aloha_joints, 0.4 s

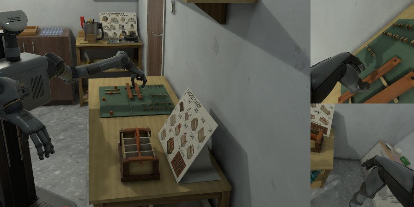R joints 25 65 5 124 62 -97 35, 535 -335 273, 0 0 -100, 100 0 0, 96, tips 17 -13 122, 29 106 123, 6 107 125, -18 107 121. L joints -31 50 56 87 59 -68 -6, 223 801 65, 0 0 -100, -78 -63 0, 37, tips 17 -20 124, 26 -73 125, 6 -74 125, -13 -40 67. Torso joints 540. Base. Camera 1363 -1011 879, -45 80 -40, 87 49 2
[-0.548, 0.869, 0.971, 1.513, 1.037, -1.186, -0.106, 0.39, 0.017, -0.020, 0.124, 0.026, -0.073, 0.125, 0.006, -0.074, 0.125, -0.013, -0.040, 0.067, 0.438, 1.141, 0.081, 2.166, 1.088, -1.702, 0.617, 1.00, 0.017, -0.013, 0.122, 0.029, 0.106, 0.123, 0.006, 0.107, 0.125, -0.018, 0.107, 0.121, 0.540, 0.000, 0.000, 0.000]

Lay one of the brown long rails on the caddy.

[-0.562, 0.868, 0.959, 1.517, 1.043, -1.165, -0.100, 0.38, 0.017, -0.020, 0.124, 0.026, -0.073, 0.125, 0.006, -0.074, 0.125, -0.013, -0.040, 0.067, 0.438, 1.141, 0.081, 2.166, 1.088, -1.702, 0.617, 1.00, 0.017, -0.013, 0.122, 0.029, 0.106, 0.124, 0.006, 0.107, 0.125, -0.018, 0.107, 0.121, 0.540, 0.000, 0.000, 0.000]
